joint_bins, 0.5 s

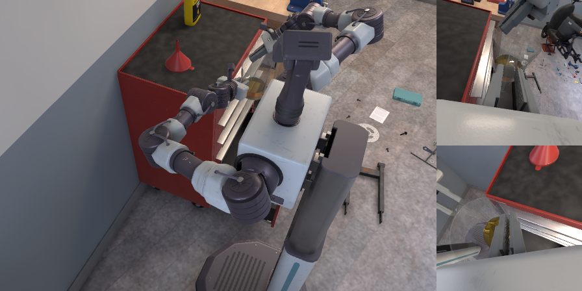R joints 66 121 -86 107 -30 38 -119, 314 -540 1089, 62 42 -66, 55 -83 -2, 5. L joints 69 -16 -91 91 -24 -18 -105, 291 -418 1084, -11 -91 -39, -99 13 -1, 23. Torso joints 807. Camera -25 687 2093, 22 -59 -78, -92 -39 4

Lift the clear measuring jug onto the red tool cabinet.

133 101 178 143 98 91 177 1 157 149 148 102 109 194 128 0 130
